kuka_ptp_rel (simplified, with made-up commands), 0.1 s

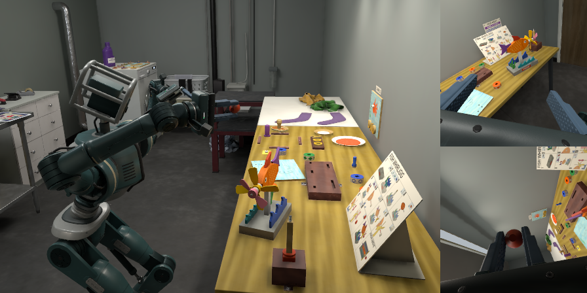R joints -20 118 47 87 -23 31 59, 546 -295 461, 79 62 -4, -8 4 -100, 26. L joints -19 70 92 126 -47 83 -28, 253 327 341, 69 -67 -27, -71 -55 -44, 110. Torso joints 246. Base. Camera 642 -1354 709, -12 94 -32, 99 12 -3

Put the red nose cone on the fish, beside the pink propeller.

R: PTP_REL {A1 -0.09, A2 -0.85, A3 -0.44, A4 1.30, A5 -0.26, A6 -0.86, A7 -0.41}
R: GRIP(0.3)
